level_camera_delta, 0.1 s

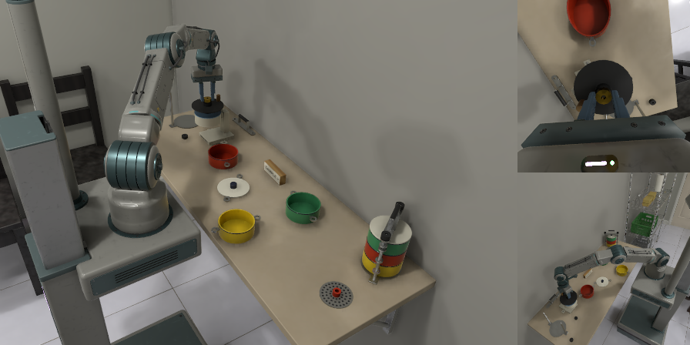R -165 771 1582, 0 100 -1, -96 0 -28, 29. Base. Camera 957, 2 58 82, 100 -4 0

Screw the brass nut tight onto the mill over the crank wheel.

R499499499501500499489 B500500500
